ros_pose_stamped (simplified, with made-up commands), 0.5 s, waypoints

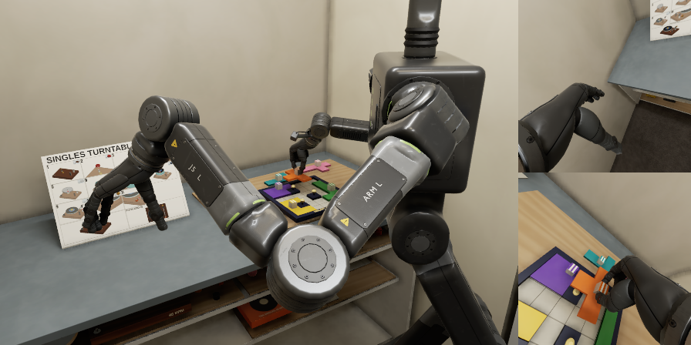R 284 -544 101, 2 1 -100, 68 -74 0, 8, tips 15 30 124, 15 62 125, 7 45 63, -10 43 56, -22 42 51. L 513 313 332, 0 0 -100, -100 0 0, 96, tips 15 12 123, 21 -106 124, 4 -106 125, -13 -107 122, -28 -104 102. Base. Camera 164 901 680, 17 -91 -38, -98 -17 -4
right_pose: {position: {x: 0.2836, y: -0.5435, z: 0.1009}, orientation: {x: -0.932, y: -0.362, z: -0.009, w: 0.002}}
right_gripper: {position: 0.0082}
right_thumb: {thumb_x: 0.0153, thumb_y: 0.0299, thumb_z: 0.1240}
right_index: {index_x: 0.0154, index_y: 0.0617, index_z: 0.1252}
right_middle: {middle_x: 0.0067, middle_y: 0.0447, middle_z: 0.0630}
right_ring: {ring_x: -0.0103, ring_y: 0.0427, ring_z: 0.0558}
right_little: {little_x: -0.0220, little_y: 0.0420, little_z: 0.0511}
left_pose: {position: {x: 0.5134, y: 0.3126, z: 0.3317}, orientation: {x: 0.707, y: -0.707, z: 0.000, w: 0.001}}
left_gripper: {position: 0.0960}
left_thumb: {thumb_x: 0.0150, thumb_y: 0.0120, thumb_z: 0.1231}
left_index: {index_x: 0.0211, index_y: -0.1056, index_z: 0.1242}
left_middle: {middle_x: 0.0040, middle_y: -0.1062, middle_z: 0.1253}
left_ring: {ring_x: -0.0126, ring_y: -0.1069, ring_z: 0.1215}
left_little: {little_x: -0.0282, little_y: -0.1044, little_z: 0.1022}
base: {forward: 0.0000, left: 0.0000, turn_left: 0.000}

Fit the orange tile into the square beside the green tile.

right_pose: {position: {x: 0.2130, y: -0.5266, z: 0.0840}, orientation: {x: -0.942, y: -0.336, z: -0.008, w: 0.002}}
right_gripper: {position: 0.0000}
right_thumb: {thumb_x: 0.0160, thumb_y: 0.0441, thumb_z: 0.1201}
right_index: {index_x: 0.0175, index_y: 0.0483, index_z: 0.1210}
right_ring: {ring_x: -0.0105, ring_y: 0.0431, ring_z: 0.0556}
right_little: {little_x: -0.0213, little_y: 0.0411, little_z: 0.0509}
left_pose: {position: {x: 0.5122, y: 0.3133, z: 0.3321}, orientation: {x: 0.707, y: -0.707, z: 0.000, w: 0.001}}
base: {forward: 0.0002, left: 0.0006, turn_left: 0.000}
